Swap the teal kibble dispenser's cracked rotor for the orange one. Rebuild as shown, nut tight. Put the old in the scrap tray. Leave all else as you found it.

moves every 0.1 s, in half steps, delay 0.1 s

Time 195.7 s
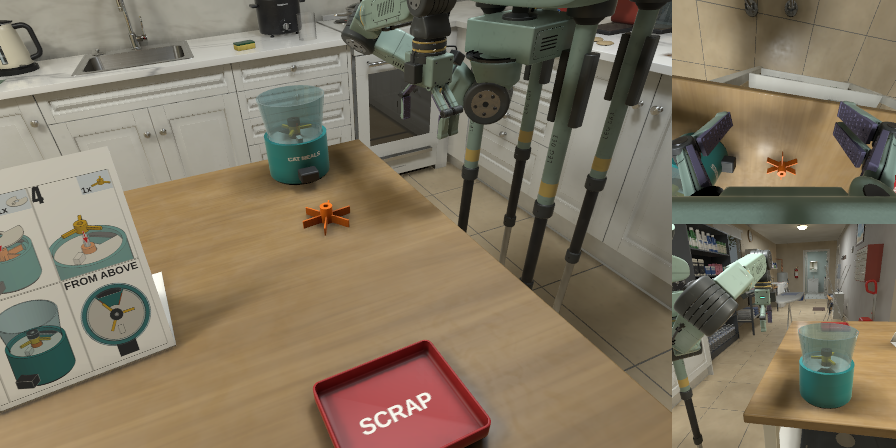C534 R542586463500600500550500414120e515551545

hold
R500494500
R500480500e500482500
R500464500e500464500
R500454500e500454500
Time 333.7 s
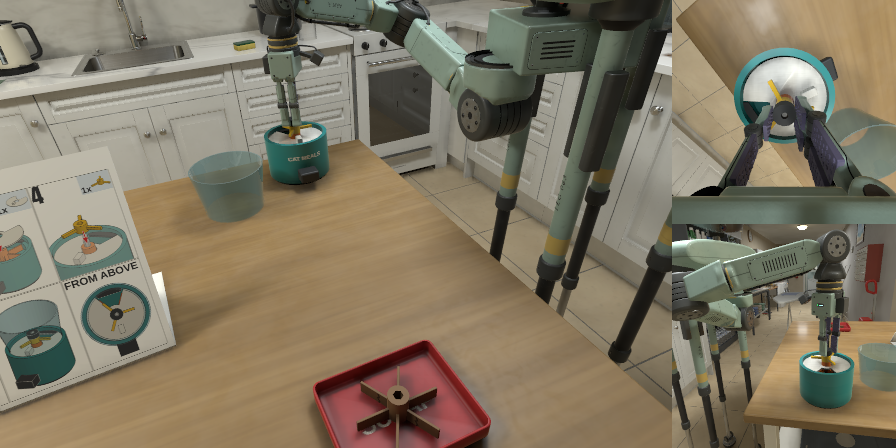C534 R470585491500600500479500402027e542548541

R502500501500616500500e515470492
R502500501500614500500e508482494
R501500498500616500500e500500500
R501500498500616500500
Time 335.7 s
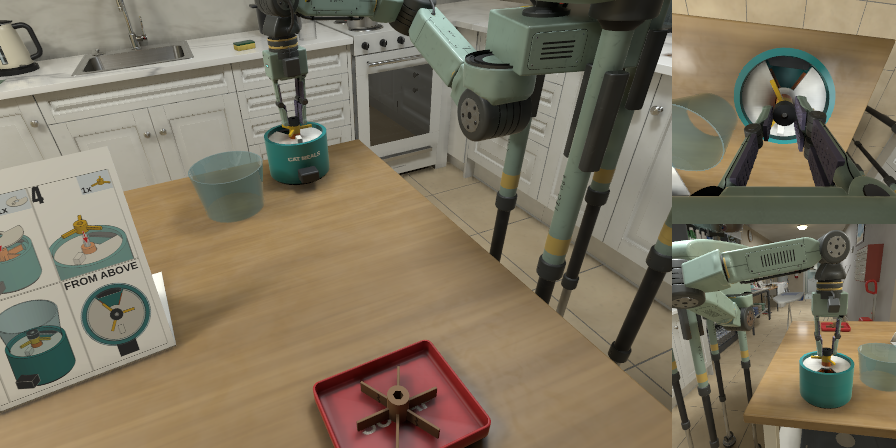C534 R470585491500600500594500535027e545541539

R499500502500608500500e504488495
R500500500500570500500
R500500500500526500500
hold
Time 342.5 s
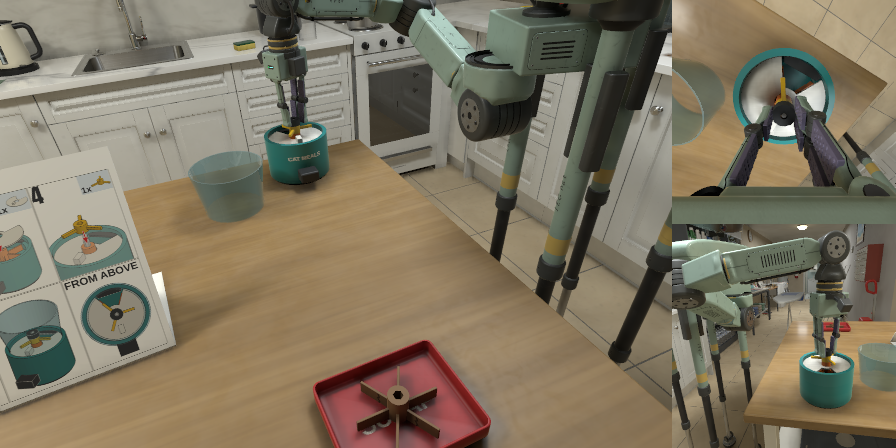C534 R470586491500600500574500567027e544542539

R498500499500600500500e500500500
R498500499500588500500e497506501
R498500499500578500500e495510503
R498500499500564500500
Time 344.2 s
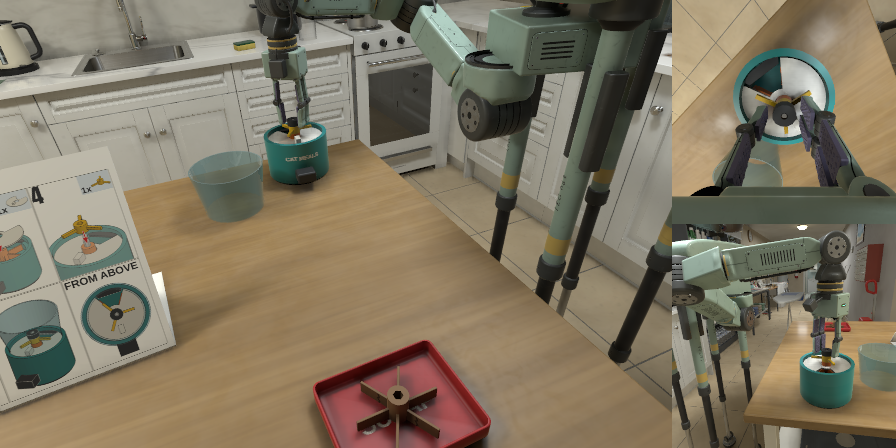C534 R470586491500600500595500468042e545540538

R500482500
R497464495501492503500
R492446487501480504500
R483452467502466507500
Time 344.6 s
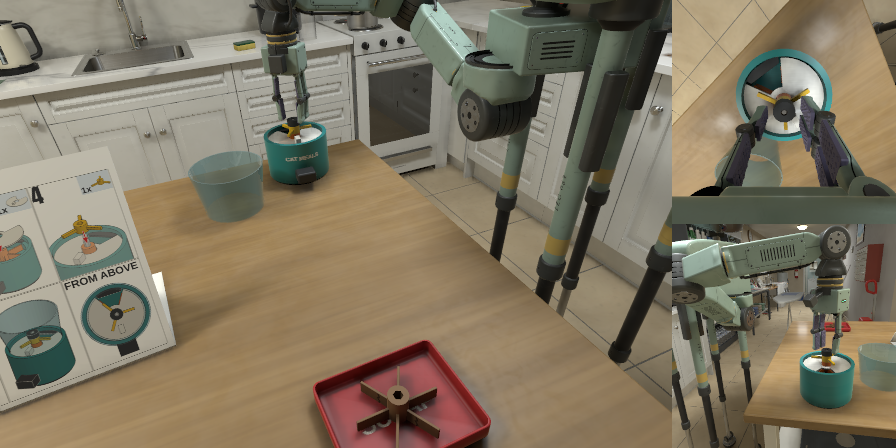C534 R469582491500600500595500470042e545538537

R470474444501454509500e456504481
R460502424501444511489e441520481
R454530415500438513500
R454546415498436514500
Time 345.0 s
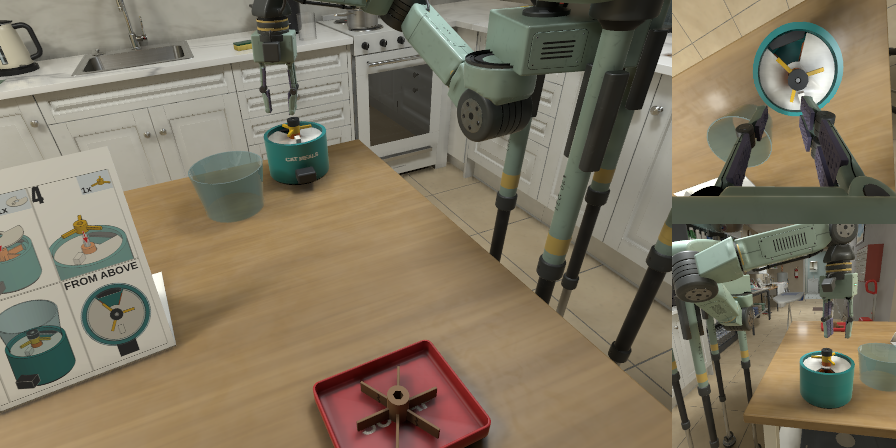C534 R464576480494600500600506501040e537538533

R460552424496440513500
R469548441496454511500
R482536465498474506500
R493522483499488504500
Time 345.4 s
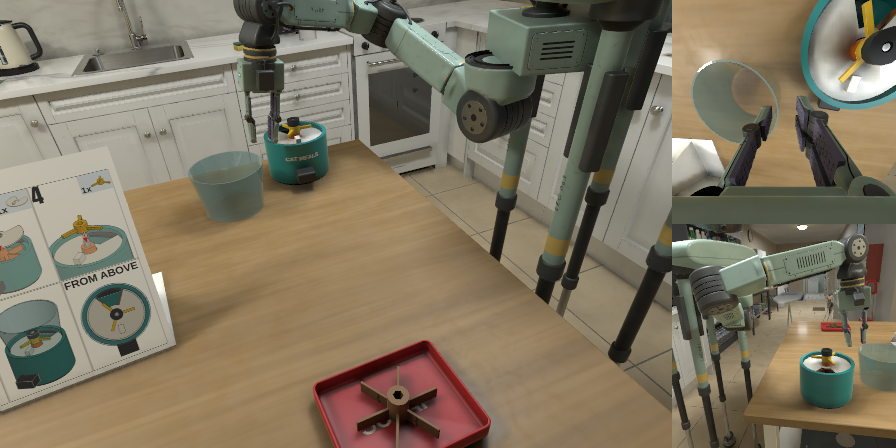C534 R455586465486599494590515541031e526546530

R497510495
hold
hold
hold
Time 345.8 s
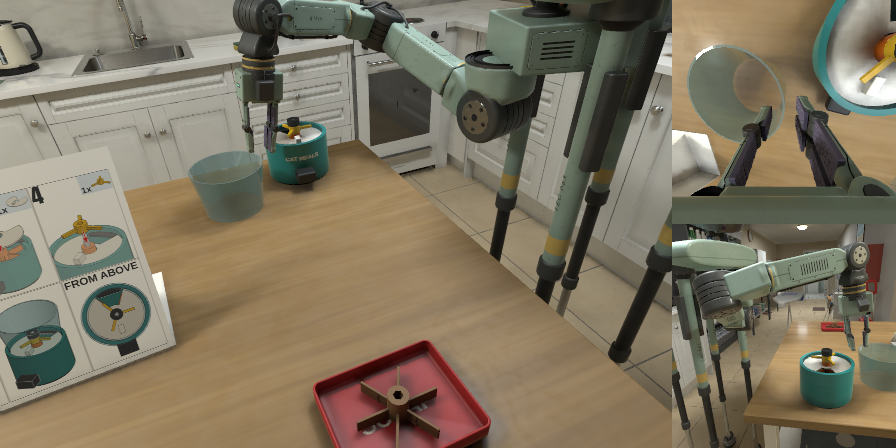C534 R454588462485599493587516546031e525548530

R498510499
R496524499
R494540498
R492548497
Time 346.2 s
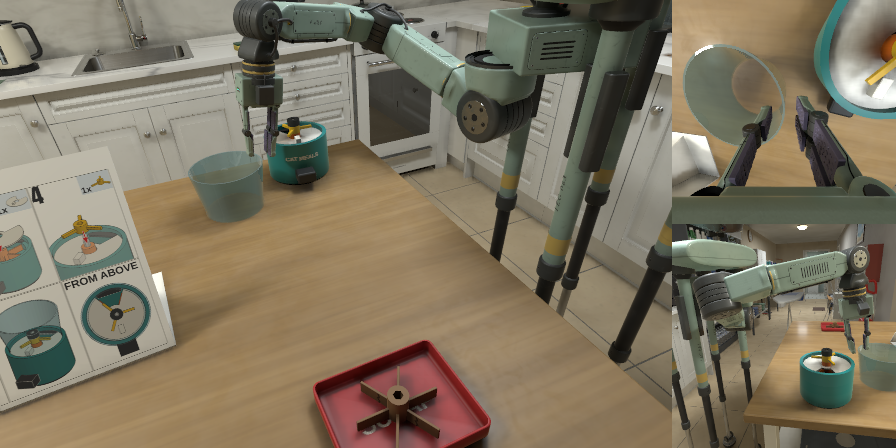C534 R454592462485599493588517545031e524549531

R493542496
R495532496
R499516497
hold
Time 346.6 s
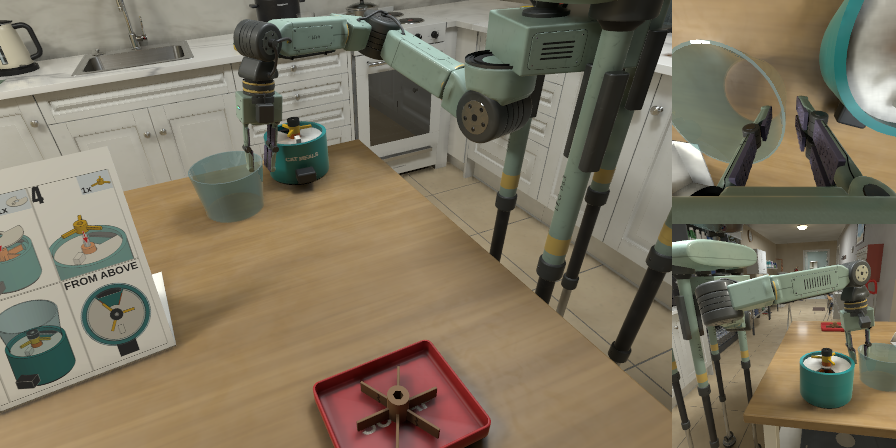C534 R453600461485599493588516545031e523553531

hold
R500500500500500500470
hold
hold
hold
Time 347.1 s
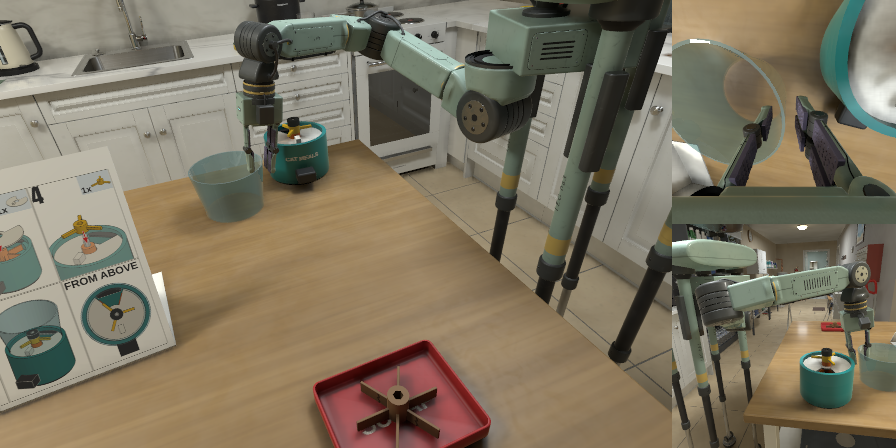C534 R453600461485599493588517545027e523553531

hold
hold
hold
hold
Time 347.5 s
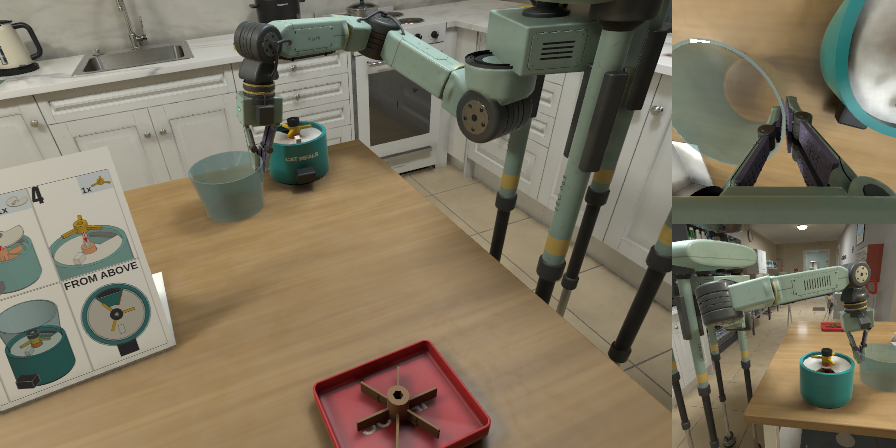C534 R453600461485599493588517545004e523553531

hold
hold
hold
hold
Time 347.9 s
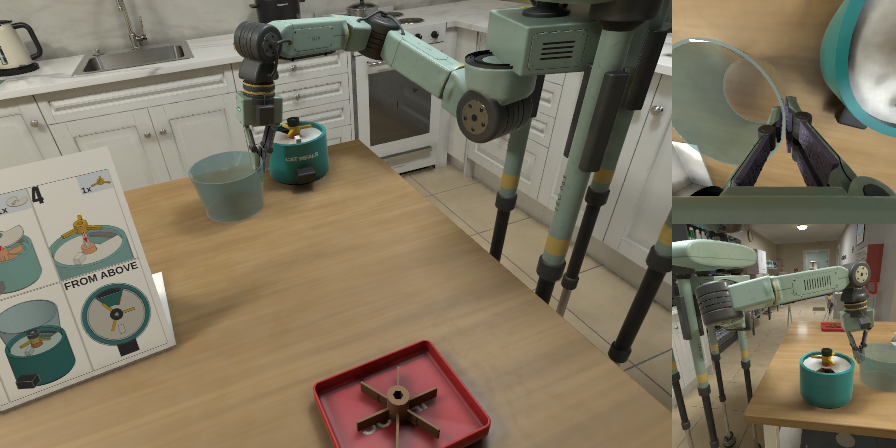C534 R453600461485599493588516545003e523553531

R499488502
R499470502
R503442505498496499500
R507418511500488500500e508478496
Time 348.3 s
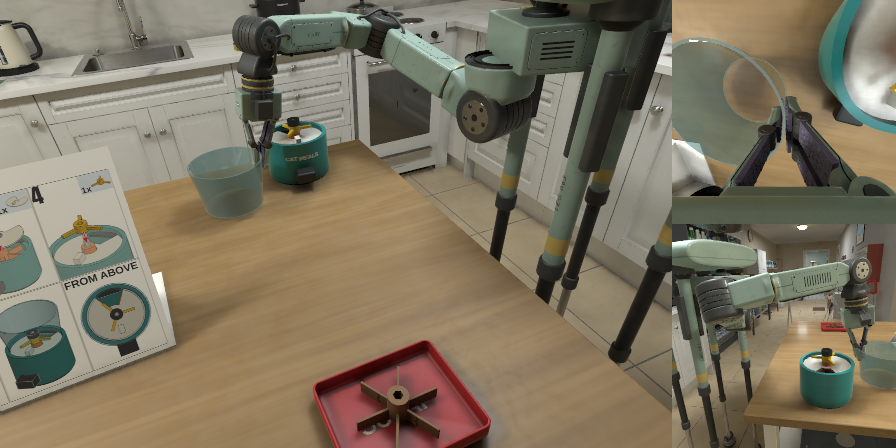C534 R452598462486599493588516545003e523552531

R515406524500482500500
R524404537500478500500
R531410552499478502500
R536416562499476502500
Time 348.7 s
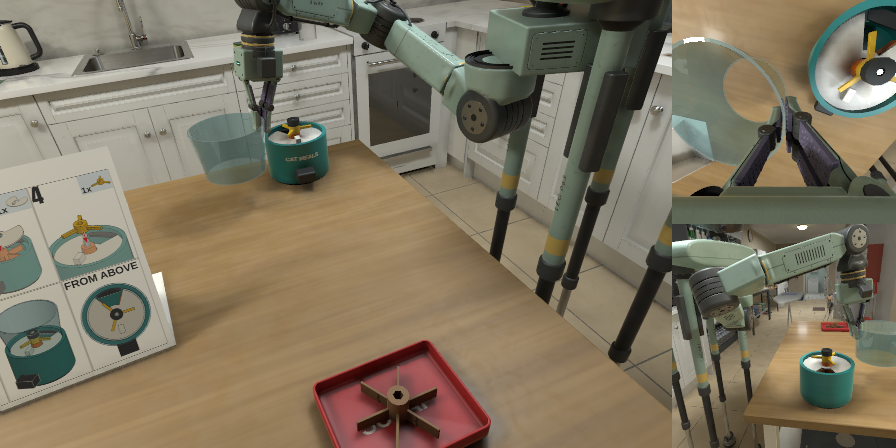C534 R456577468487599490580516557003e526546531

R542428571500476500500
R546438578501478498500
R550448584501478498500
R553458589500476500500e561498531
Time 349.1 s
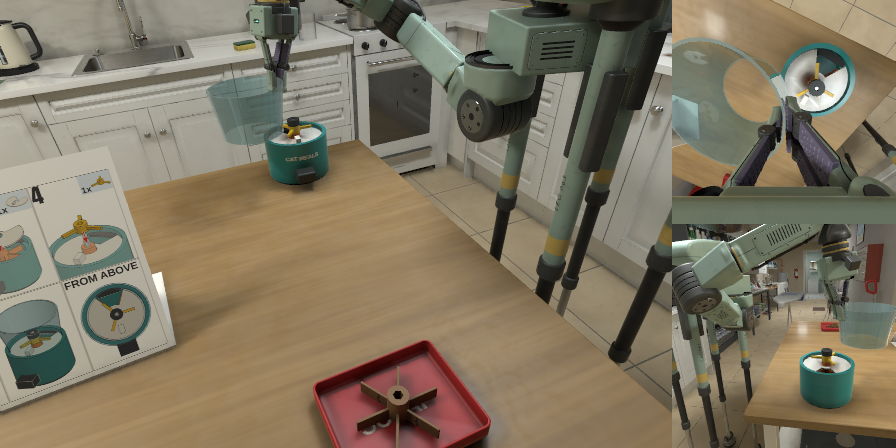C534 R466562483489599488570516570003e536544536

R554474592500476500500e572498532
R553492589500478500500e579496528
R543518573500482500500e573506526
R531540552500486500500e553520524
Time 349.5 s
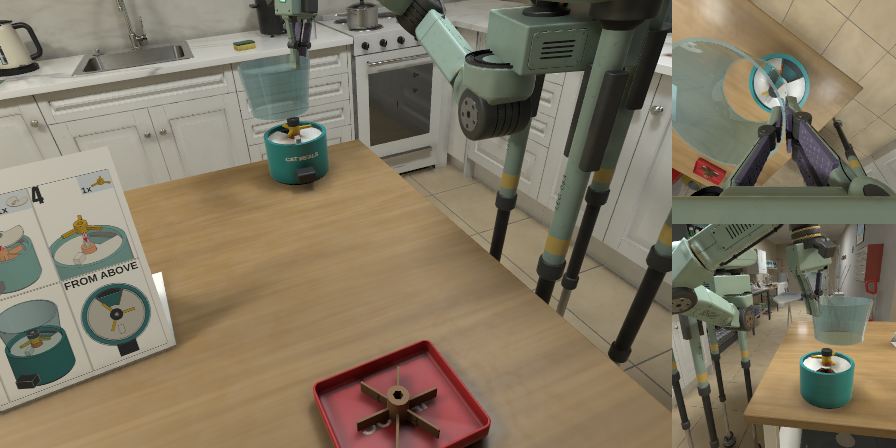C534 R477558501490599486557517580003e550544542

R517554527
R507556511
R501546503e516510508
R500532500500500500500e521490501
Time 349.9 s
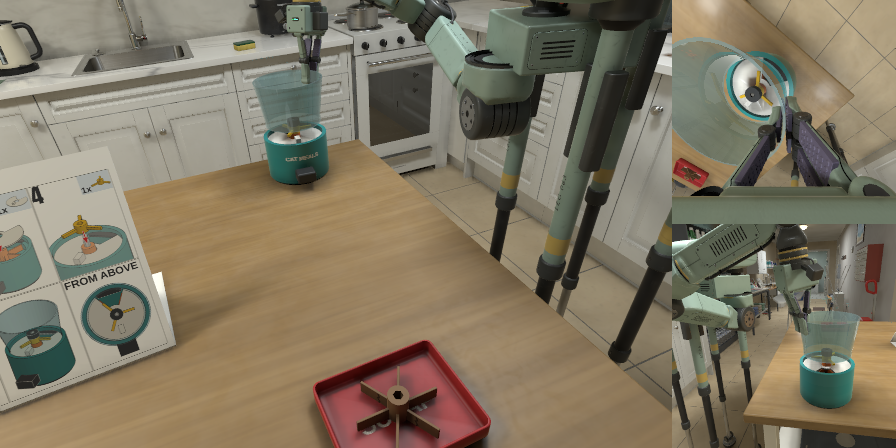C534 R480569507491599486553516583003e559549547

R500514500e516486497
Re507494498
R500500500
hold
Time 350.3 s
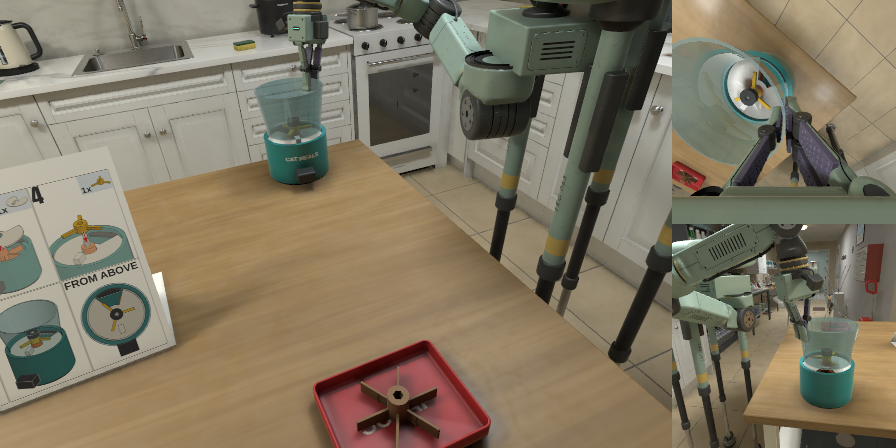C534 R480572506491599486553516583003e562547547

hold
R500502500
R501506498
R501508498502500501500
R500508500
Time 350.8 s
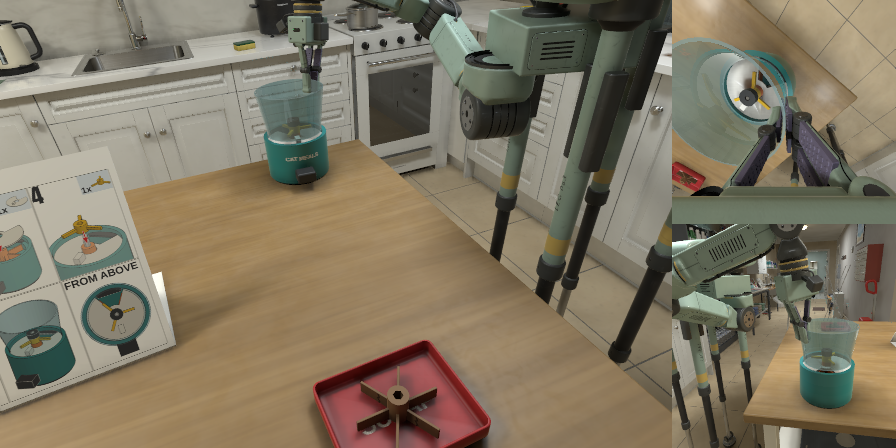C534 R480573506491599486553516583003e562548547

R500508500
R500510500
R500510500
R500510500
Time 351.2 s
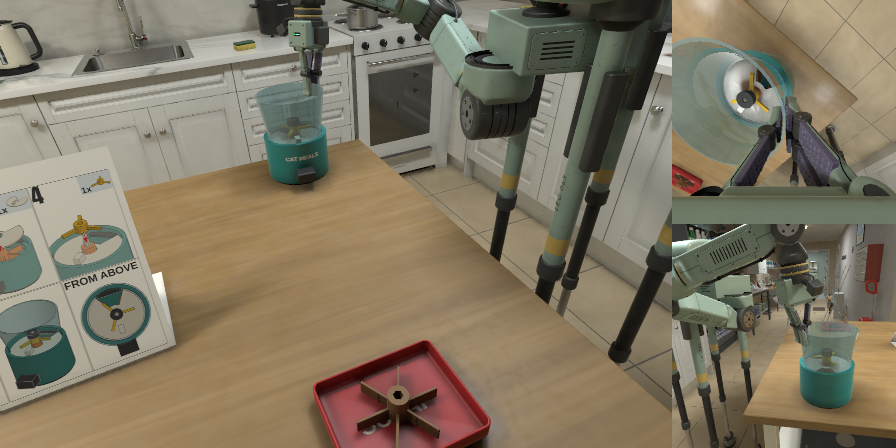C534 R480575506491599488553515583003e562548547

R500508500
R500506500497500501500
R500504500
R500502500500500500500
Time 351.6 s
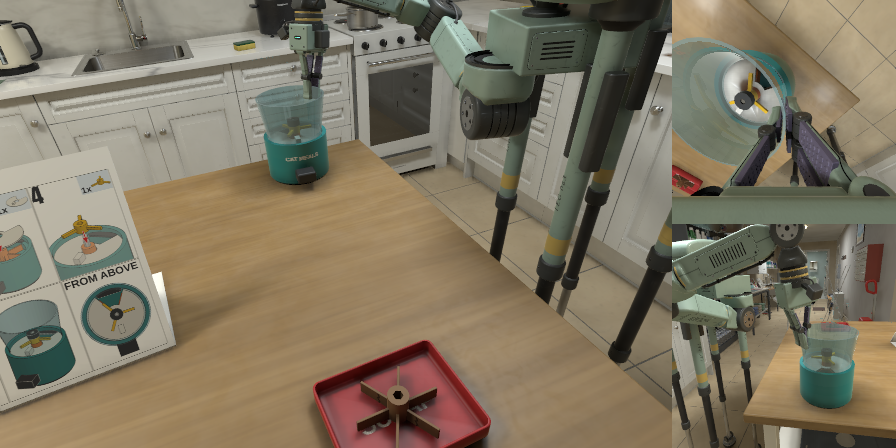C534 R480577506491599487553516583003e562549548

hold
hold
R500500500
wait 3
R500500500500500500521
hold
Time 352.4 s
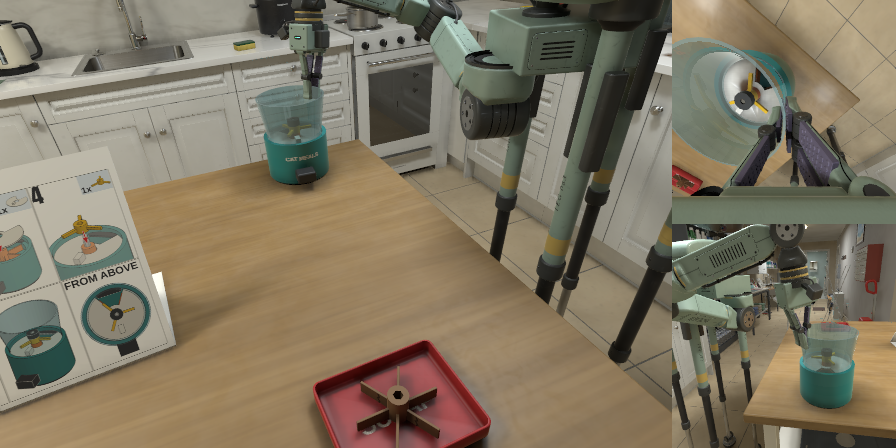C534 R480577506491599487553516583003e562549548

hold
hold
hold
hold
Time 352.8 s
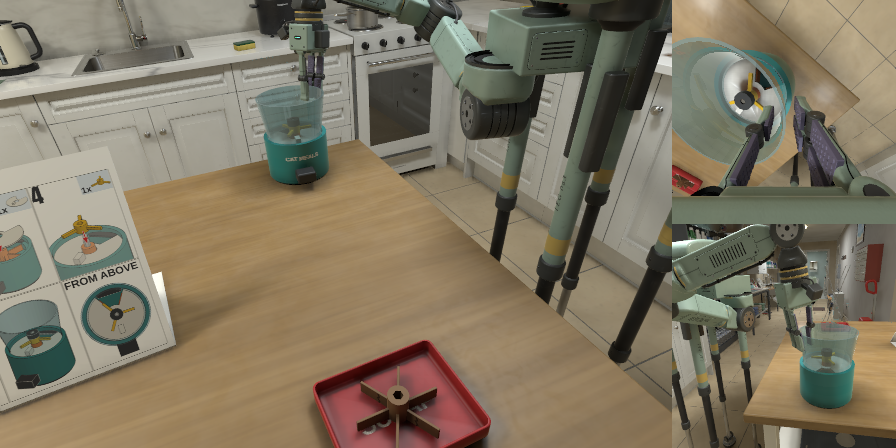C534 R480577506491599487553516583025e562549548

R500496500
R501484503
R503470503
R504452506
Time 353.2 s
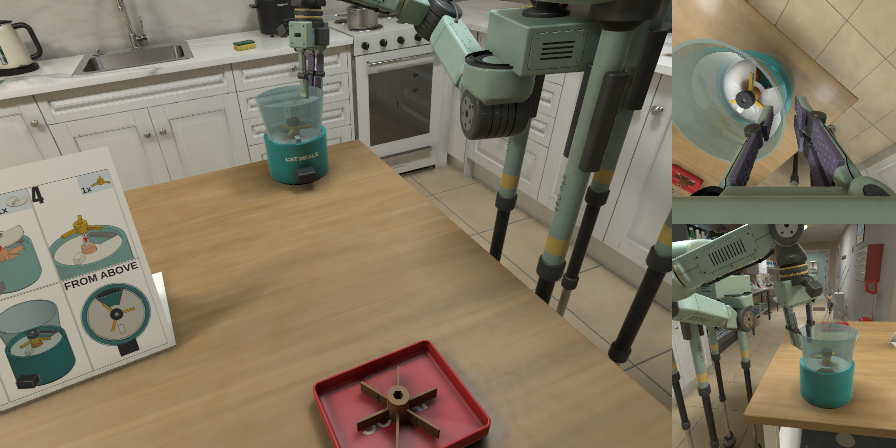C534 R480574507491599487553516583027e562549547

R509442511
R515440524
R526452542500500500533
R539476561
